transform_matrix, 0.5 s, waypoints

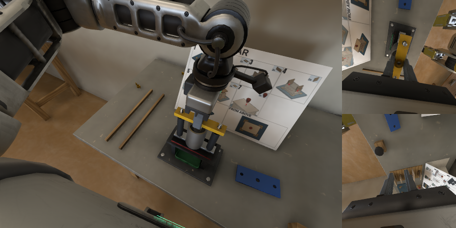R 299 -306 283, -5 -34 -94, 99 -15 0, 29. L 337 31 214, 0 0 -100, -99 15 0, 24. Base. Head 20 52. Camera 111 26 510, 58 21 -79, 34 -94 0
right matrix: 0.139 0.989 -0.052 0.299 0.930 -0.148 -0.338 -0.306 -0.342 -0.001 -0.940 0.283; gripper: 0.029
left matrix: -0.147 -0.989 -0.005 0.337 -0.989 0.147 0.002 0.031 -0.002 0.005 -1.000 0.214; gripper: 0.024
base: 0.000 0.000 0.000
head: 0.349 0.907

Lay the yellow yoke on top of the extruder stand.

right matrix: 0.140 0.989 -0.051 0.299 0.930 -0.148 -0.337 -0.305 -0.341 0.000 -0.940 0.283
left matrix: -0.148 -0.989 -0.004 0.337 -0.989 0.148 0.001 0.031 -0.001 0.004 -1.000 0.209; gripper: 0.020
head: 0.348 0.906
